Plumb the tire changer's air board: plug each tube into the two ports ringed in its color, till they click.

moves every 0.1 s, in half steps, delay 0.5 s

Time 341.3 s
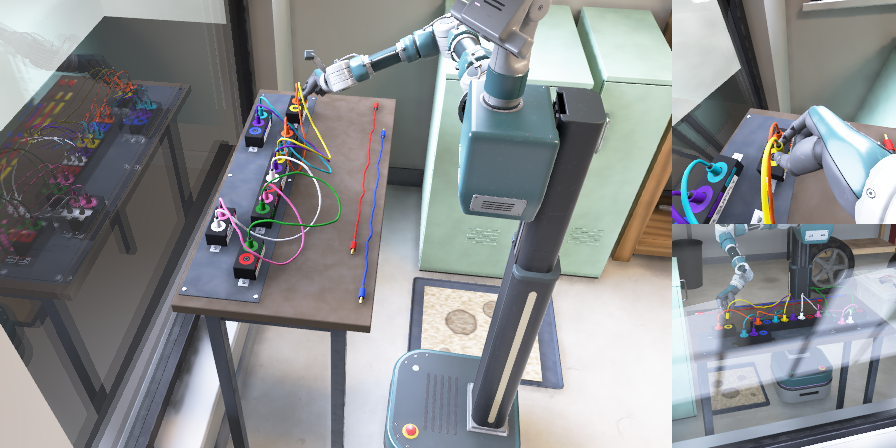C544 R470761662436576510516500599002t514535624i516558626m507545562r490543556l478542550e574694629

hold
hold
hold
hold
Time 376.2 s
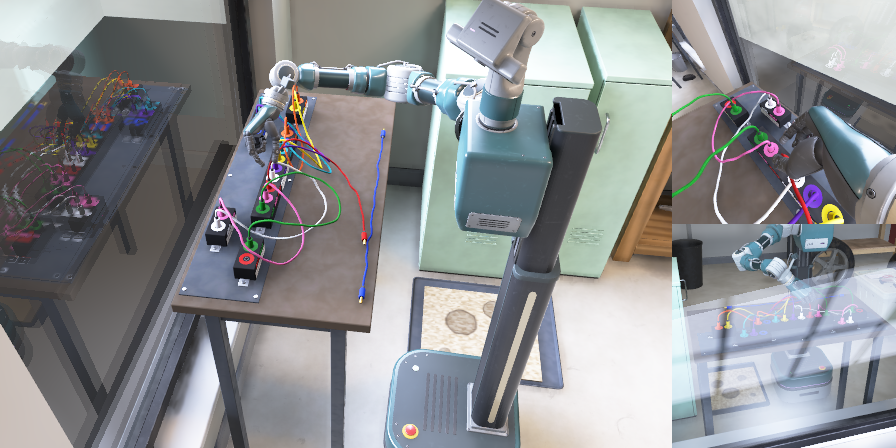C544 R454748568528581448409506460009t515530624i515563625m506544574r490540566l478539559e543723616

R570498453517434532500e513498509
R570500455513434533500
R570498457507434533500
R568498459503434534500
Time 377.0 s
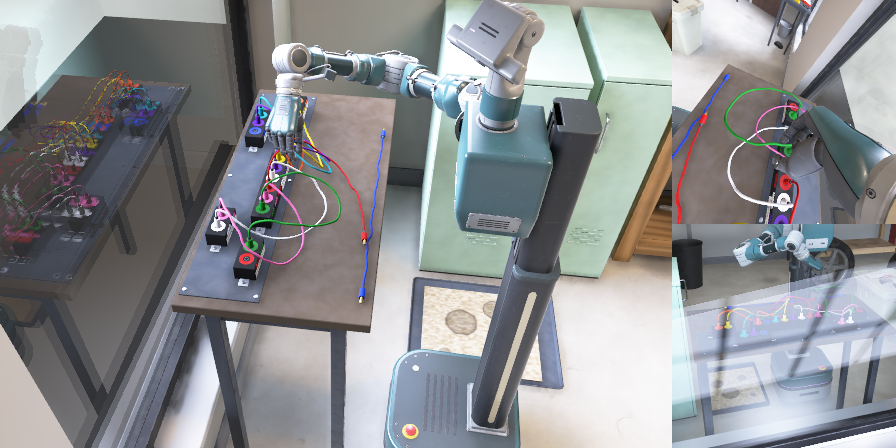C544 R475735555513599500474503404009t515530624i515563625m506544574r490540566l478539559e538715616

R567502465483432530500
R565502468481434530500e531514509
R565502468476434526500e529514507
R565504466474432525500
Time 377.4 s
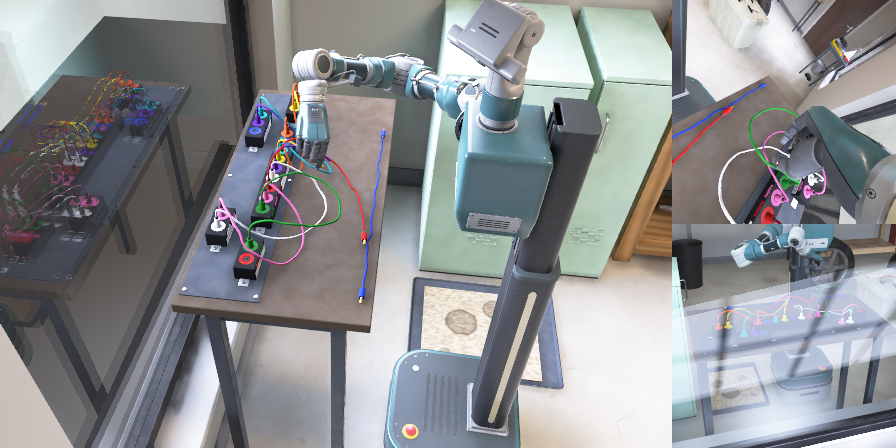C544 R488735548487599499520501402009t515530624i515563625m506544574r490540566l478539559e542718617

R563510466472432521500
R559524466470432517500
R546548475467432513500
R530574483467432509500
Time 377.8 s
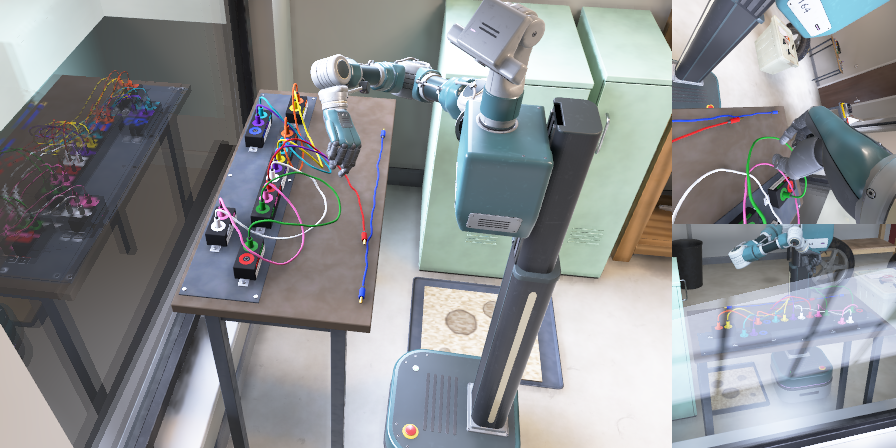C544 R501735540471593477562500422009t515530624i515563625m506544574r490540566l478539559e548721619

R513594491468438505500
R504604496474446503500
R502602498484466502500
R502592498
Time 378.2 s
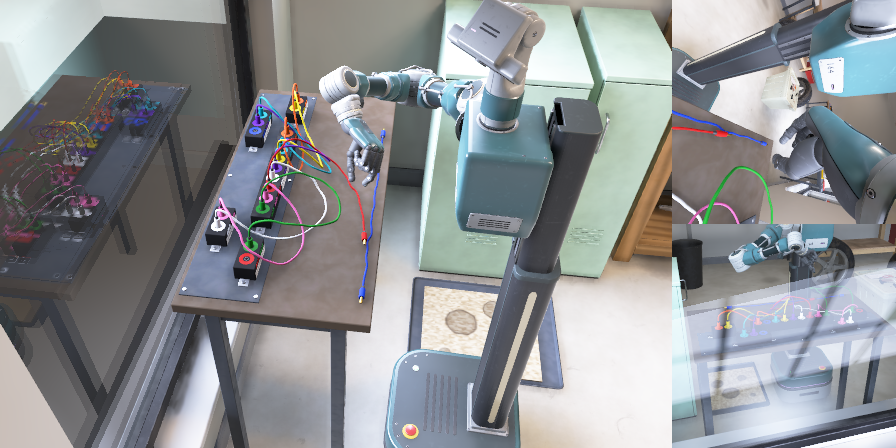C544 R513738533477581446591498459009t515530624i515563625m506544574r490540566l478539559e551727618

R502574498500498502500e516516494
R502556498
R500530498
hold
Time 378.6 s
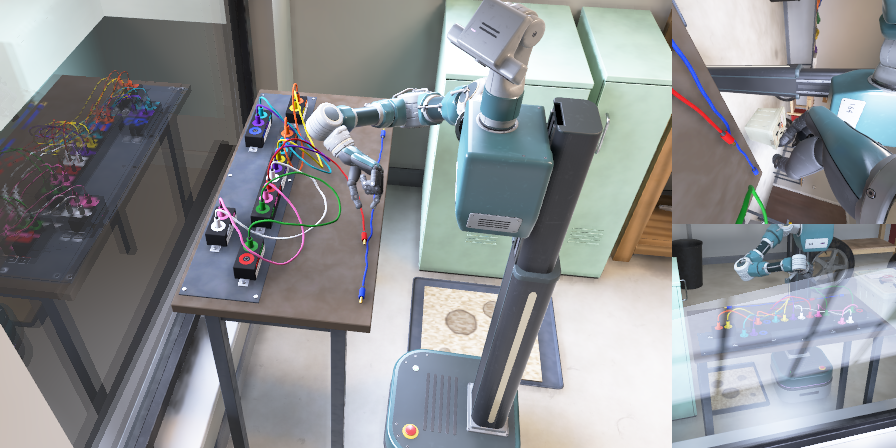C544 R516757531502566425600497500009t515530624i515563625m506544574r490540566l478539559e552740611

hold
hold
R496516504
R491532509502502500500
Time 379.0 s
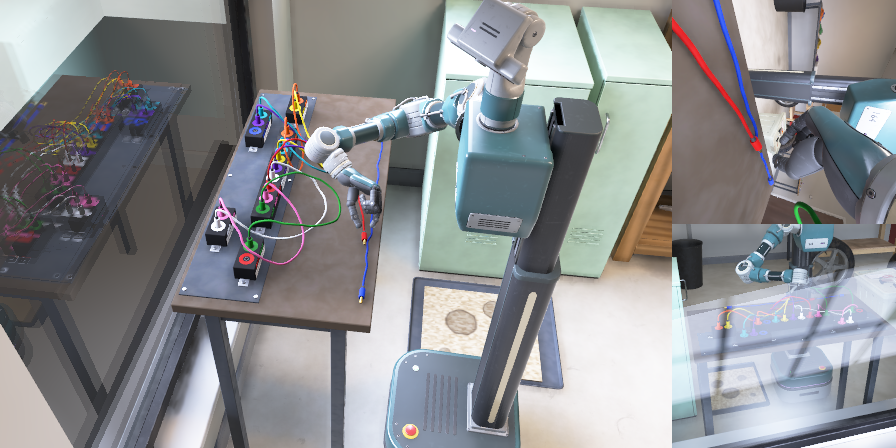C544 R517771531504565424600497502009t515530624i515563625m506544574r490540566l478539559e555745609

R493538509
R496530502
R492520499
R483510496
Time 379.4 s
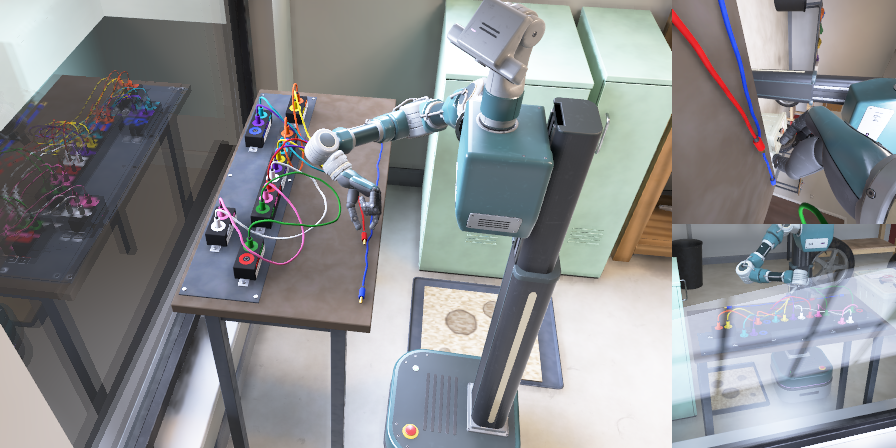C544 R516771531503565424600498502009t515530624i515563625m506544574r490540566l478539559e555745609

R486510497
R494514499i500499500
R500516500
R500514498i501495499
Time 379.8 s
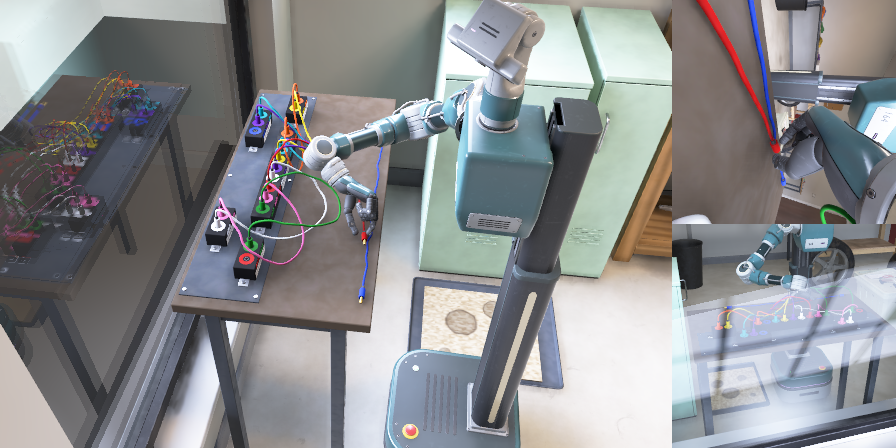C544 R515778532503566425600497501009t515530624i515563625m506544574r490540566l478539559e555746608

R502508496i500498500
Rt502503500i501495499
Rt502510498i502489497m500500497r500500498l501500498
R502508496t503516495i503482494r500500497
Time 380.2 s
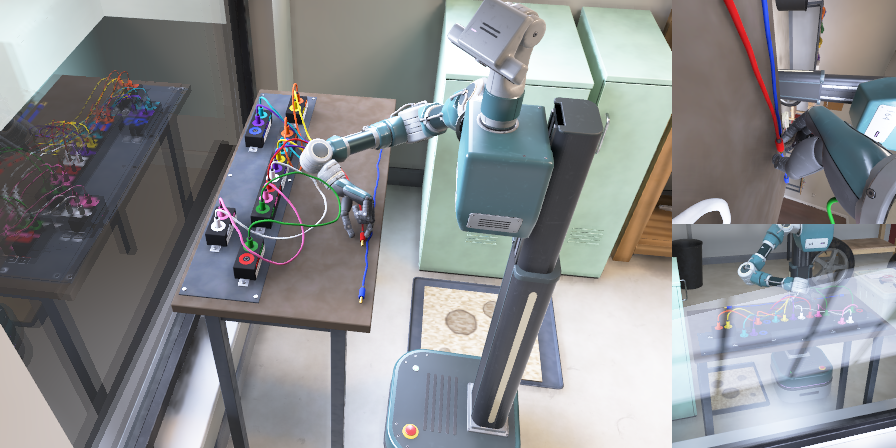C544 R512780532503566425600497501010t515530624i515565626m506544574r490540566l478539559e554747606

Rt503512496i503485495m500500497r500500497l501500497
R500508498t501502500i501491498m500500497r500500497
Rt501498501i501494499m500500497r500500497l500500498
Rt501506498i502486496m500500497r500500497l500500498
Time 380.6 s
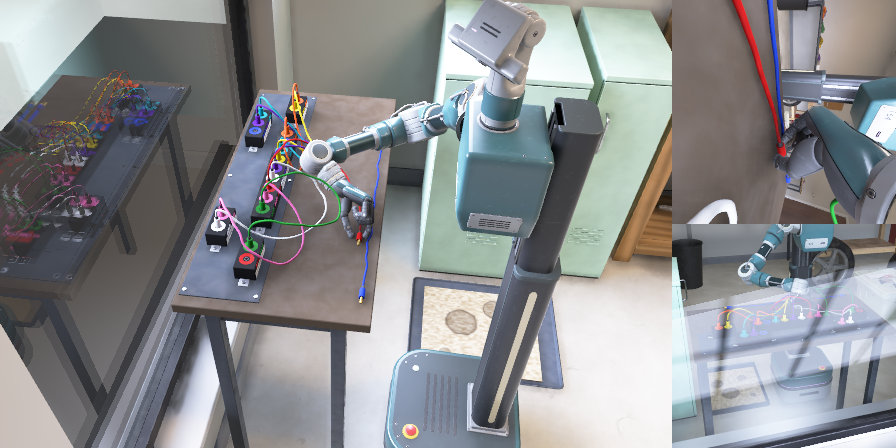C544 R512781532503565424600497502008t514531624i515564625m506544574r490540566l478539559e554748606

R500506498502502502500t503516494i504478492m500500497l500500498
Rt503519492i505476490m500500497r500501497l500501498
Ri505475490m500500497l500501498
Rt502518492m500500497
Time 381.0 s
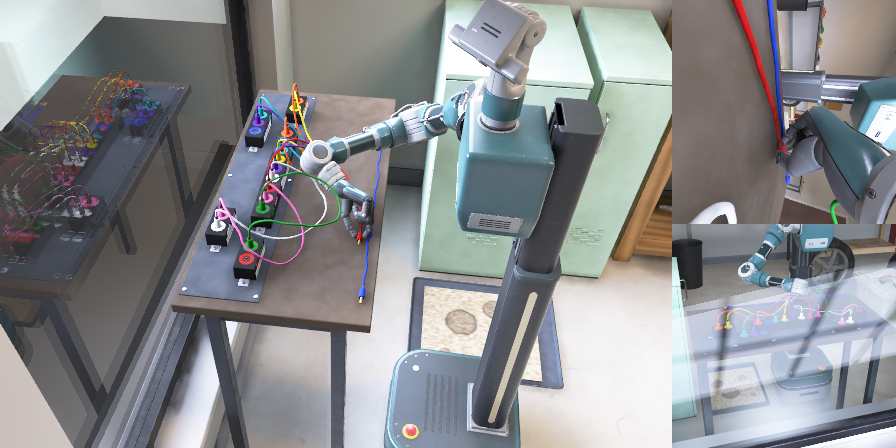C544 R513781532503565424600497502001t514537623i515562625m507544570r490540562l479539556e554748606

Rt504517493r500501498l500501498
Rt505519492m500501498
Rl500501499
Rt504520492i505474489r499501499
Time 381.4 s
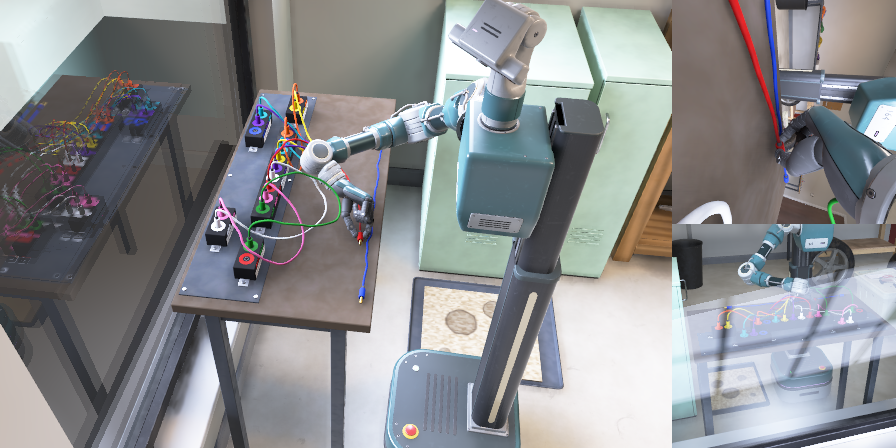C544 R513779531503565424600497501000t514539622i521561625m507544566r490541559l479540553e554748606

hold
hold
hold
Rt503519492r500501500
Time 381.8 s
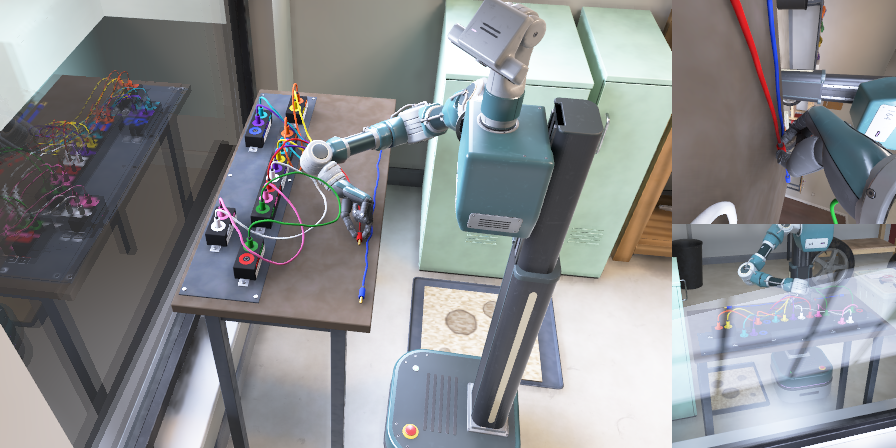C544 R512781532503565424600497501000t513538622i515561625m507545563r490542556l478541551e554748606

hold
hold
R502500498
R502488500t502519492
R502460498502504500500
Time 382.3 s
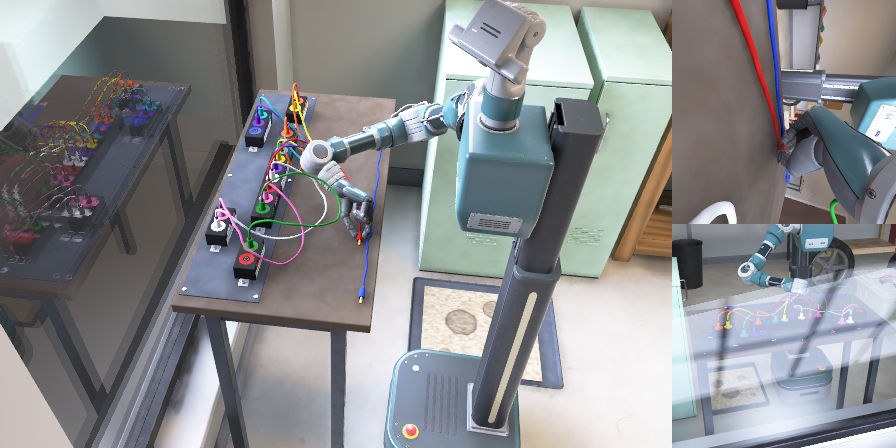C544 R512781532503565424600497501000t513538622i515561625m507545563r490542556l478542551e554748606

R504432498504510500500t502517493i504478491
R506412495514526501500t503510497i502486495
R507402493524540500500t505508498i500490496e512452541
R505400493528550495500i498493497e510446541
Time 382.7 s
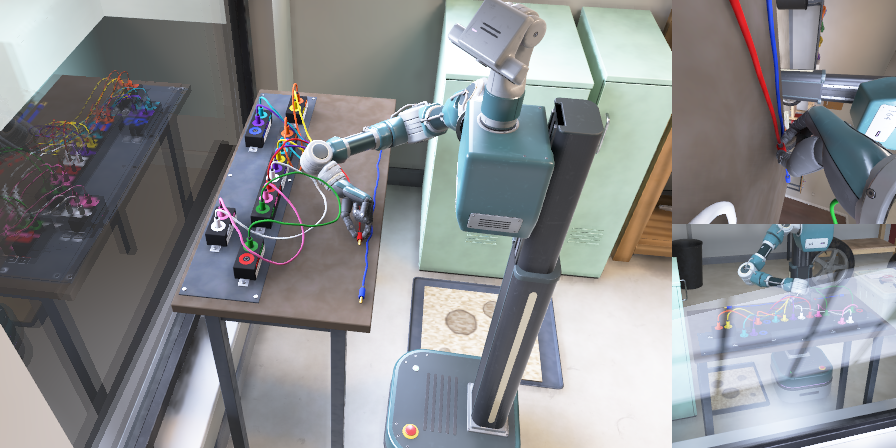C544 R513781532503566425600497501000t512538622i516561625m507545563r490543556l478542551e554748606

R503406494527552493500t506512497i500489496e503448534
R503412490525552490500t505515495i501486495e497454526
R501416488525552488500t505517494i502483494
R495420488523552484500t505519493i503480492
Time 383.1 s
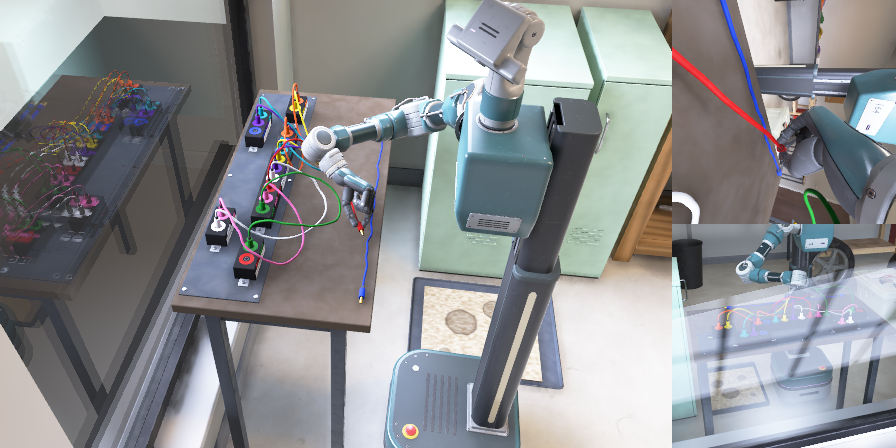C544 R512769532497569428600497492000t508538622i520558625m507545563r490543556l478542551e555744609

R489424487523552484500t505521491i503478490
R478432480520552480500t504515495i502486494
R467442475520552478500t505508498i498493498
R451464471518552476500t508506499i495495498
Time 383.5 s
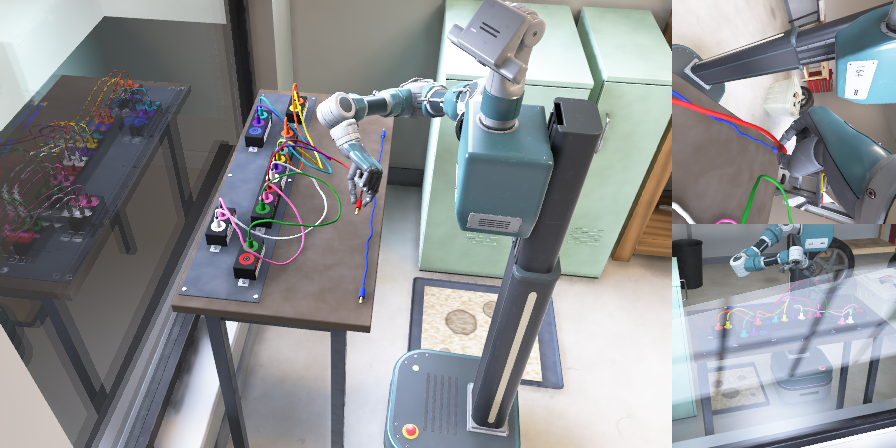C544 R512751532477582448591498458000t510537623i516559625m507545563r490543556l478542551e555734616

R441482468516552476500i499492497
R436494466514552475500t505510497i501489496
R437498468512552475500t503513496i502486495
R437500468507552473500t502516494i502484494
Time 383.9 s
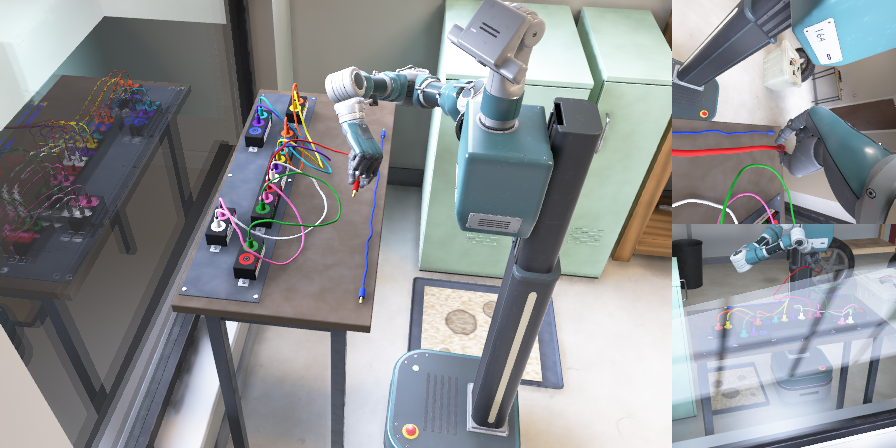C544 R510736531473592472570499428000t507539622i522556625m507545563r490543556l478542551e546726617

R435500468505552473500t503518493i503482493
R435498470503552474500t504520491i503479491
R435498470501552474500t505522491i503477490
R435500470497552472500i500478490
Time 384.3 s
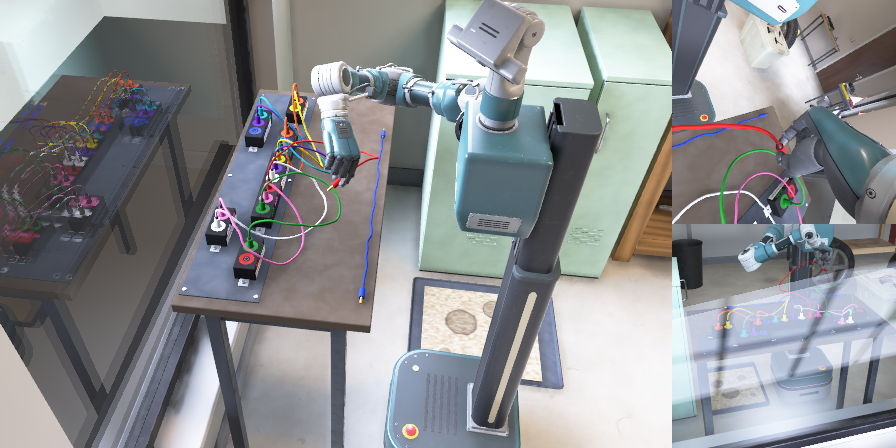C544 R498731526483598491539499408001t512536623i516560625m507545563r490543556l478542551e532721610

R435500470495552472500i503478490
R433500472493552473500t509521491e475492474
R433500472492552475500t511518492i497482491
R431500475488550475500
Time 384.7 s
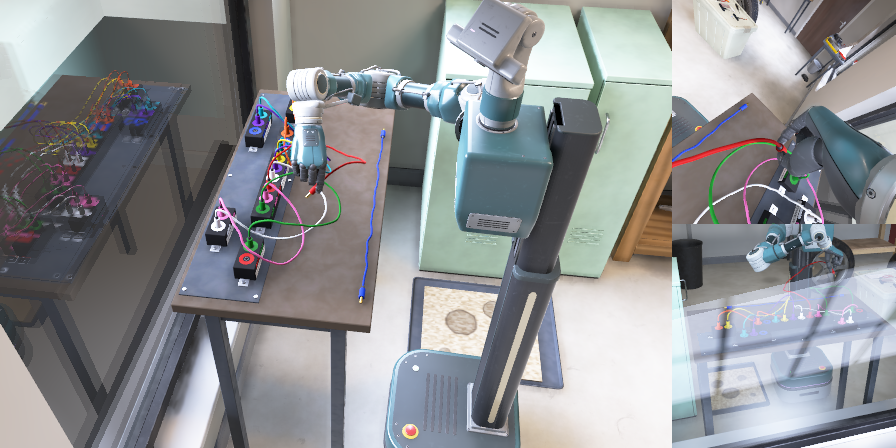C544 R485731520501600500504499400000t509538622i519559625m507545563r490543556l478542551e523719603

R433500472486550477500t515520493i504480491
R431502473484552477500
R431504471482552480500
R431516473478552482500
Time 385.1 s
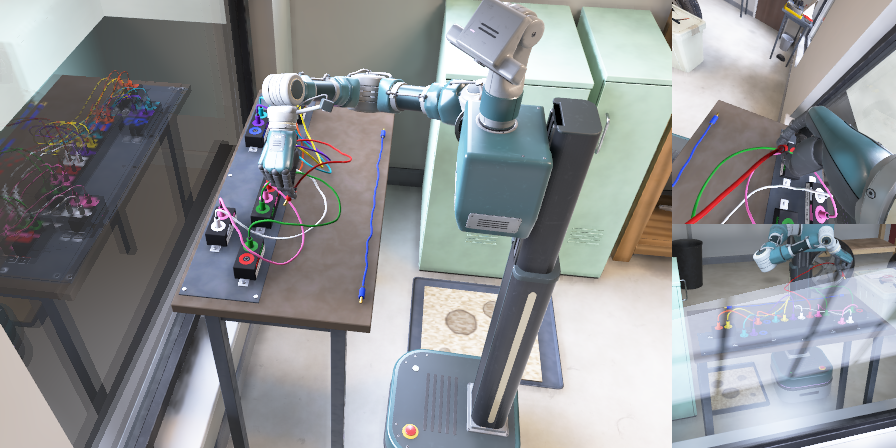C544 R472731514520598493468500405000t503540621i517557625m507545563r490543556l478542551e517718597

R437532474476552484500
R456562484474550484500t512523491i503481492
R477586492477548488500e537562512
R492596499483534494500e540558514
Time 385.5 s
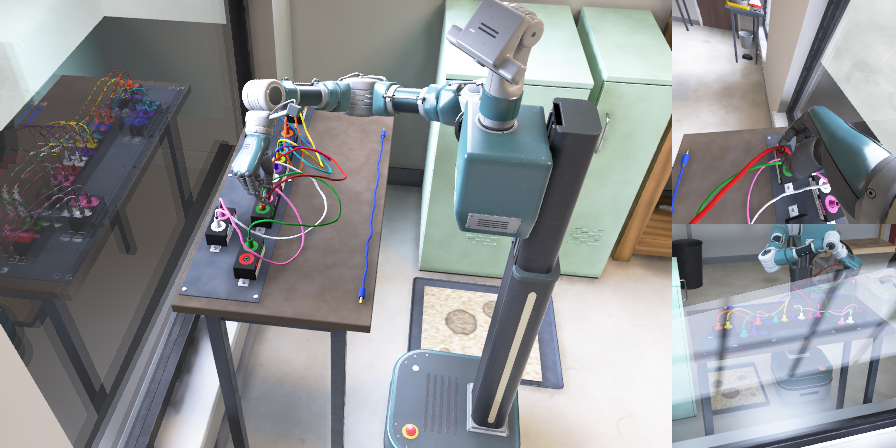C544 R458731508532591475436501423000t505538622i516557624m507545563r490543556l478542551e513718591

R500590498492516499500t509525489
R502576496t506518493i502487495
R502556496t504511497i501493498
R504534500500500500500
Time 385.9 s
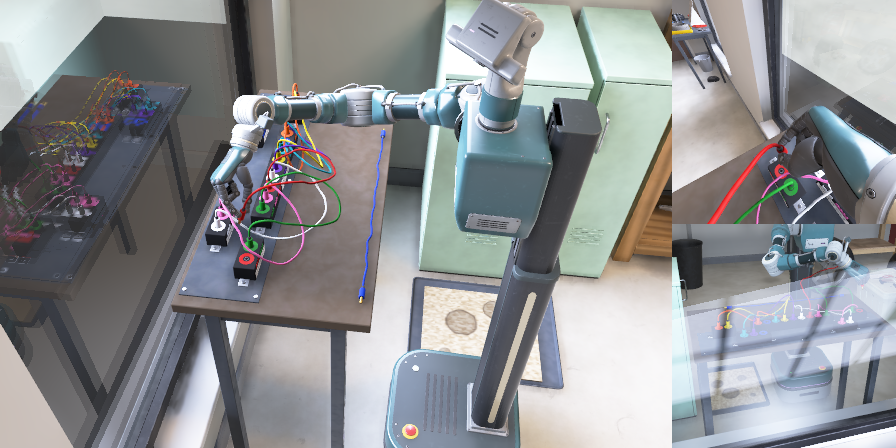C544 R445737503530581450413501450000t508536623i516557625m507545563r490543556l478542551e514725588

R506520503
R506510503t503510497i502487496
R504504502
R504504500
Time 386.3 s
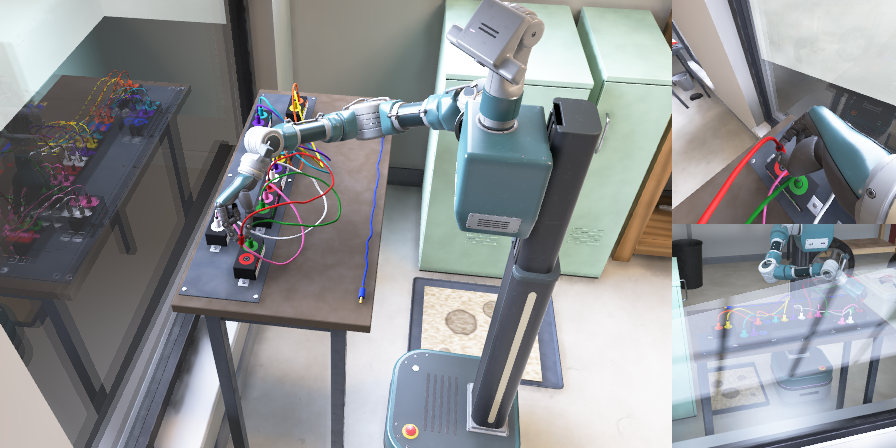C544 R444755502524576439407500464001t512536623i516558625m507545563r490543556l478542551e520735590

hold
hold
hold
hold
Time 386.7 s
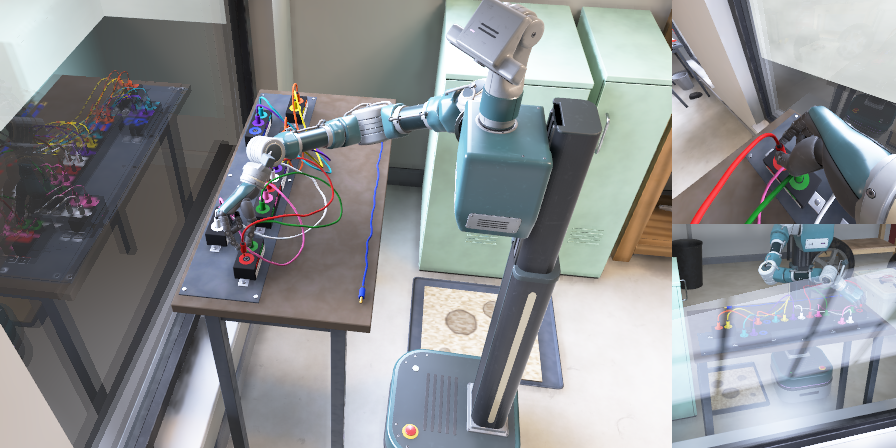C544 R445760503524576439407500464001t513536624i516559625m507545563r490543556l478542551e522737589

hold
hold
hold
hold
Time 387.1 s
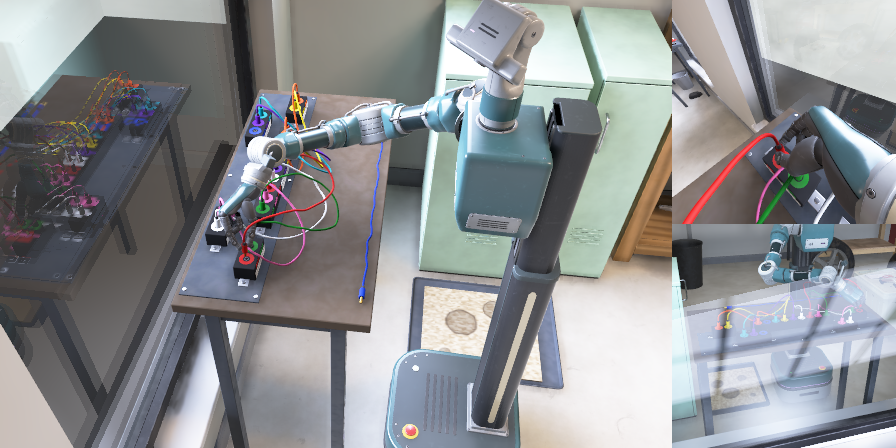C544 R445761503524576439407500464002t513535624i516559625m507545563r490543556l478542551e522738590

hold
hold
hold
R502504500488500497500
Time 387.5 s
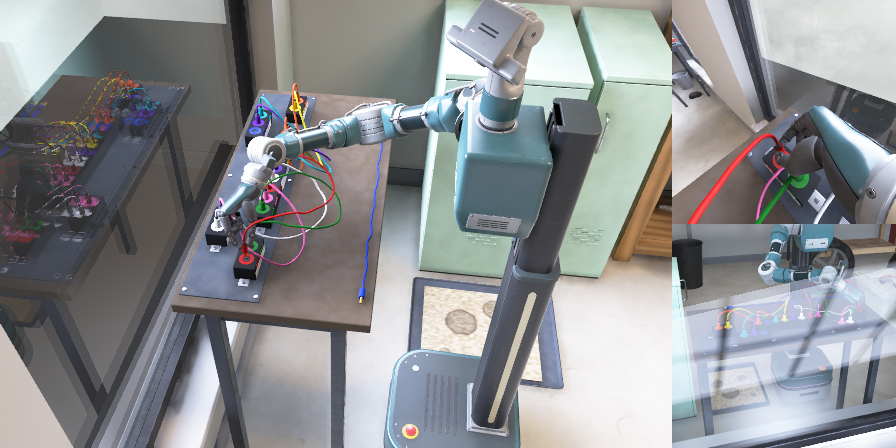C544 R445761503524576439407500464002t513535624i516559625m507545563r490543556l478542551e522738590

R504508502477500494500
R504508504481500494500t503513496i502487495
Rt503511497i502488496
hold
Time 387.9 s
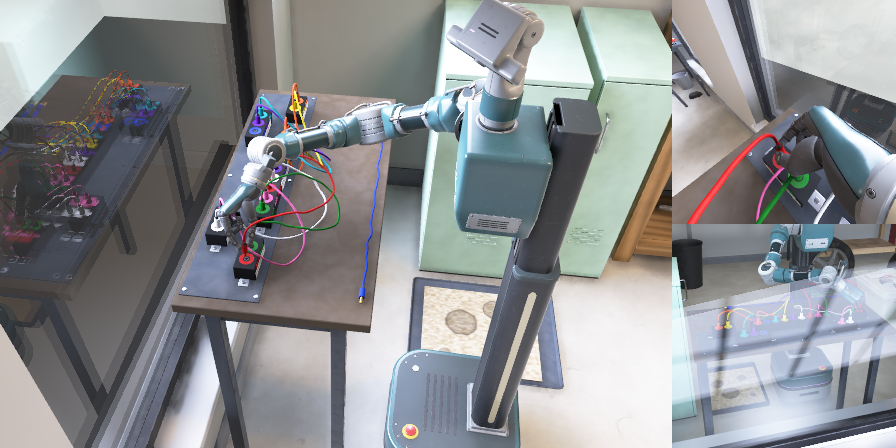C544 R445761503524576439407500464002t513535624i516559625m507545563r490543556l478542551e522738590

hold
hold
hold
R502500496
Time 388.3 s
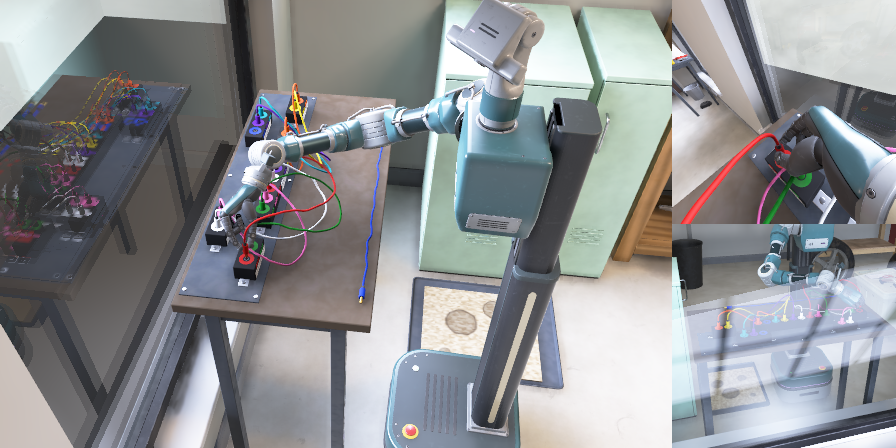C544 R445762503526568432407500464002t513535624i516558625m507545563r490543556l478542551e524741589

R502502496
hold
hold
hold
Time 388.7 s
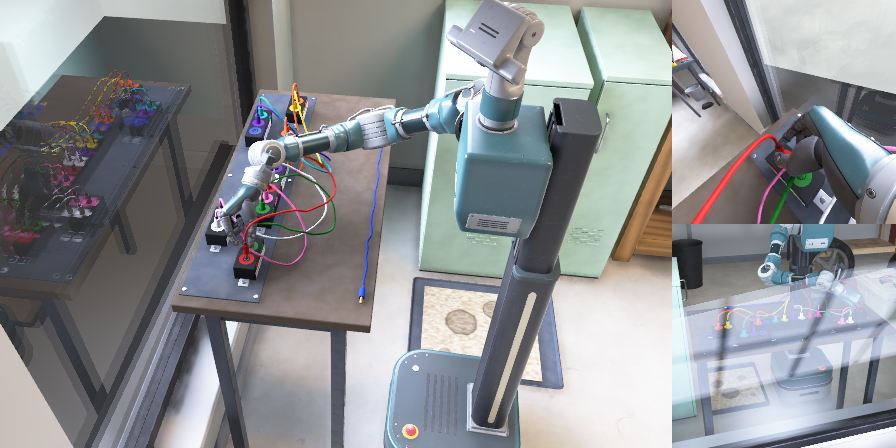C544 R445762503526568431407500464002t514534624i516558625m507545563r490543556l478542551e524741589

hold
hold
hold
hold
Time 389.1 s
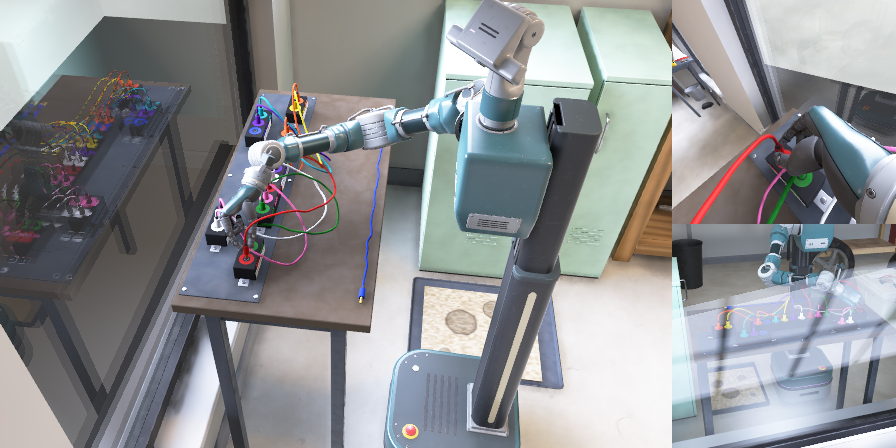C544 R445762503526568432407500464002t514534624i516558625m507545563r490543556l478542551e524741589

hold
hold
hold
hold
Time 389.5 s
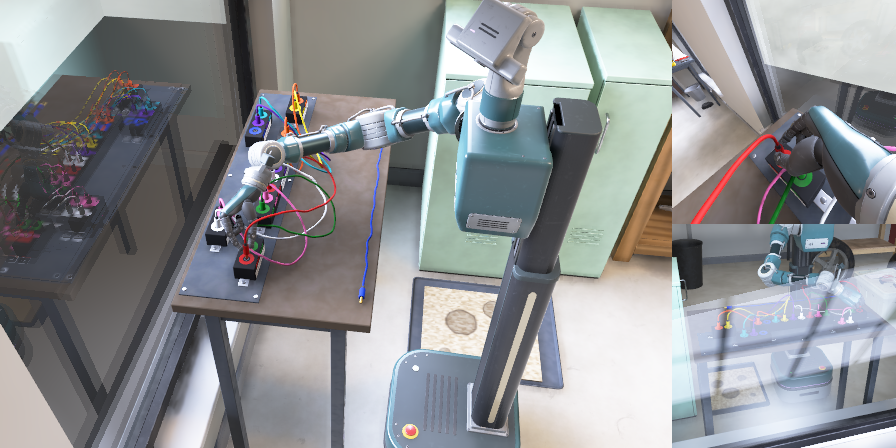C544 R445762503526568432407500464002t514534624i516558625m507545563r490543556l478542551e524741589

R500502500
R500504498502500500500
R500504498
R500504496t502514496i502488496
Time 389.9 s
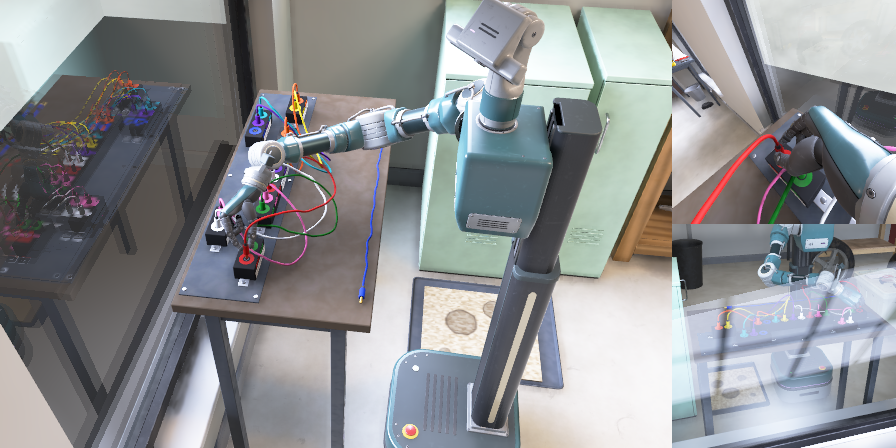C544 R445762503526568432407500464002t514534624i516558625m507545563r490543556l478542551e524741589

R500504496t503516495i503485495
R502504496t503519493i503483493
R502506496t503522492i503480491
Rt503524491i503478490
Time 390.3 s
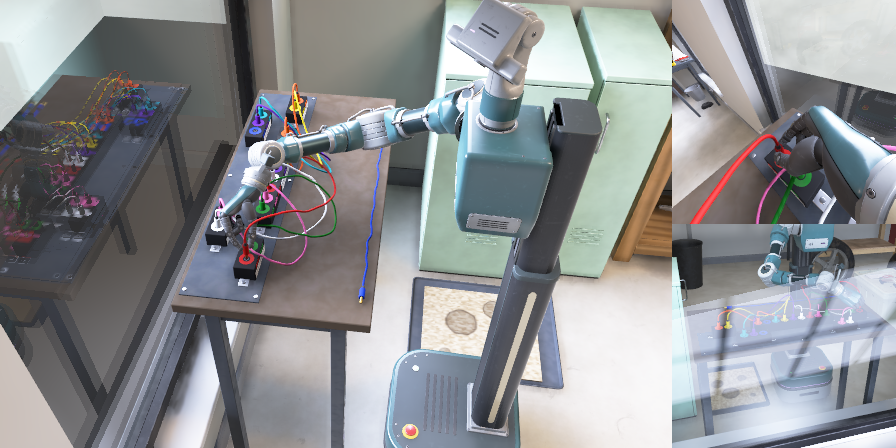C544 R445762503526568432407500464002t514534624i516558625m507545563r490543556l478542551e524741589

R502506498t504526489i505476489
hold
R502506498
R502506498
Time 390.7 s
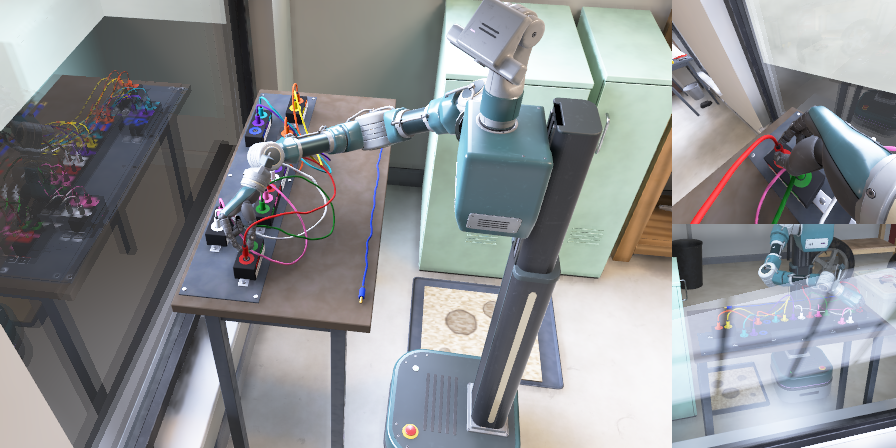C544 R445763503526569432407500464002t514535624i517557625m507545563r490543556l478542551e524741589

R502508498
R502510498
R502512498
R502514498
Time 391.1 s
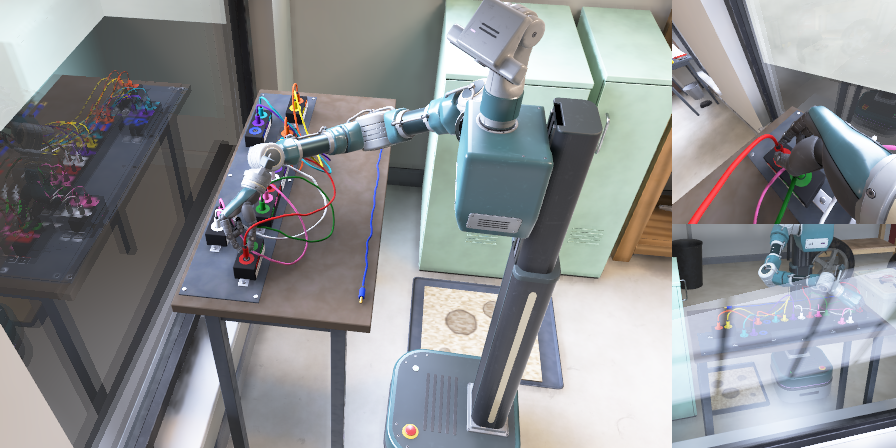C544 R445764503526569432407500464001t514535624i516557625m507545563r490543556l478542551e524741588

R502500498500500500500
hold
hold
hold
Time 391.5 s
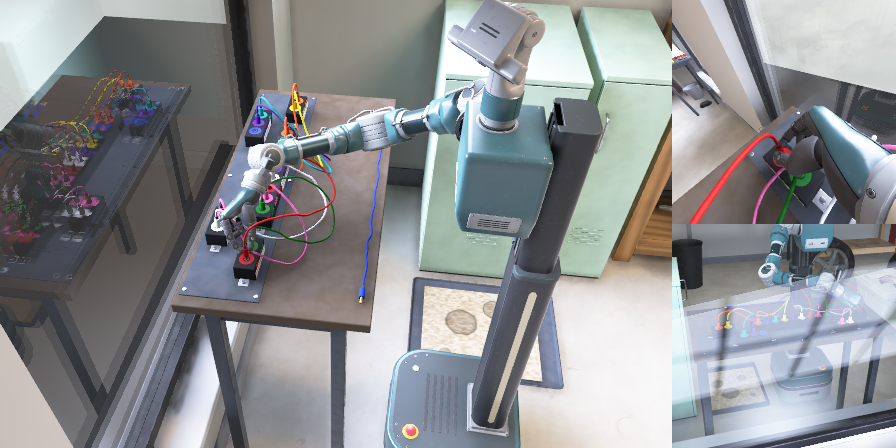C544 R445764503526569432407500464001t514535624i516557625m507545563r490543556l478542551e524742588

hold
hold
hold
hold
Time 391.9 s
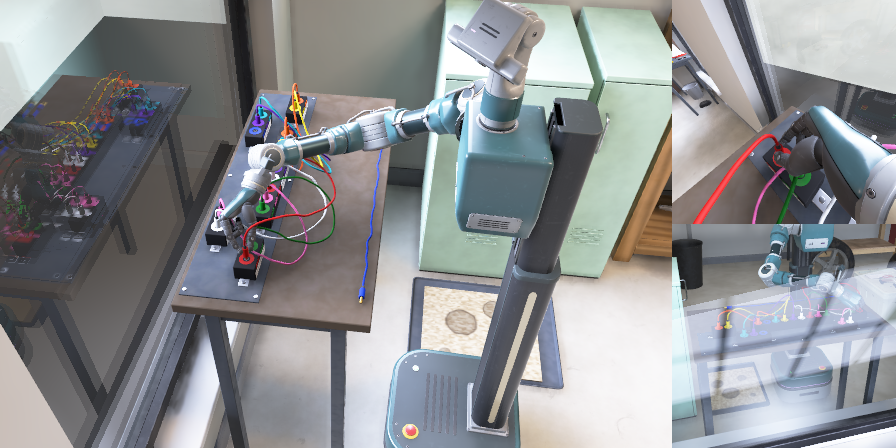C544 R445764503526569432407500464001t514535624i516557625m507545563r490543556l478542551e524742588

R504504498
R504510496t505536482i507467481
R506516495t506539479i508463478
R506522497i508463477
R504528498t506540478
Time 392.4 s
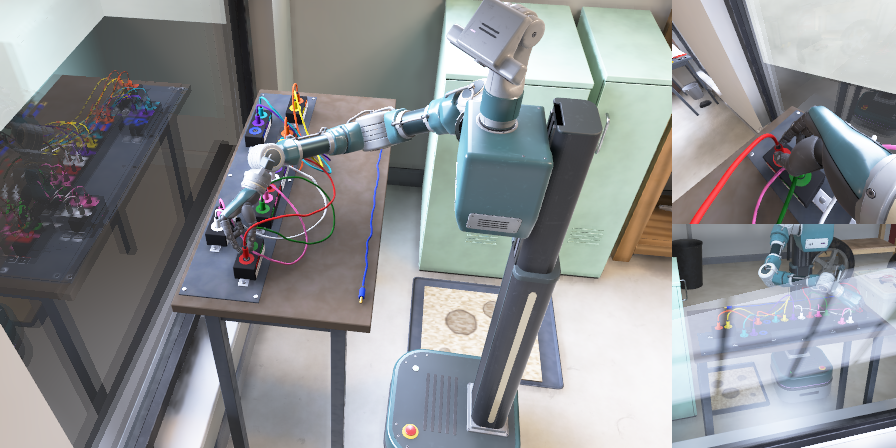C544 R445764503526569432407500464001t514535624i516557625m507545563r490543556l478542551e524742588

R504530498
R506536495i508462477
R506542495
R506540495
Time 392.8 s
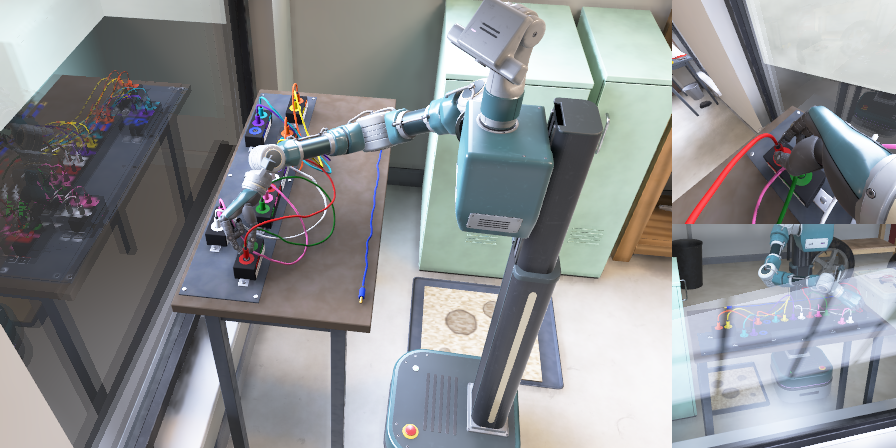C544 R445765503525569432407499464000t514536624i516557625m507545563r490543556l478542551e525742588

hold
hold
hold
hold
